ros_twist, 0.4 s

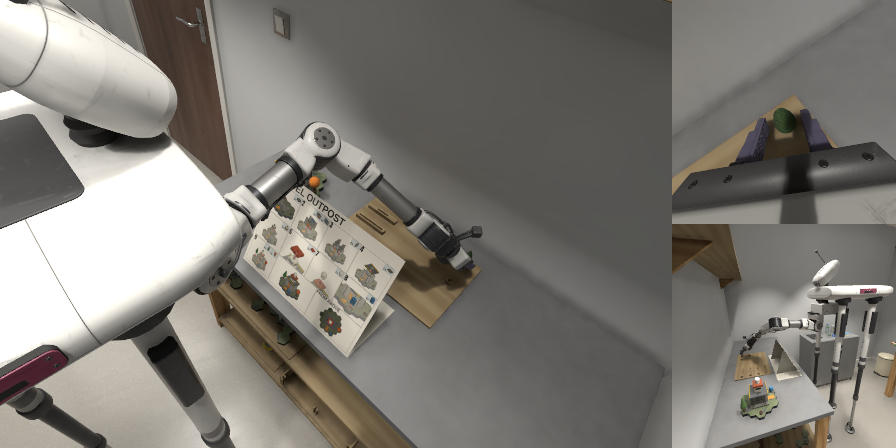R 892 -253 61, 66 -25 -71, -35 -94 1, 45. Base. Camera 105 -461 931, 49 46 -74, 74 -67 7

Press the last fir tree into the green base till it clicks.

twist: {linear: {x: 0.011, y: -0.004, z: -0.022}, angular: {x: 0.00, y: 0.00, z: 0.00}}
gripper: {position: 0.040}
cmd_vel: {linear: {x: 0.000, y: 0.000}, angular: {z: 0.000}}
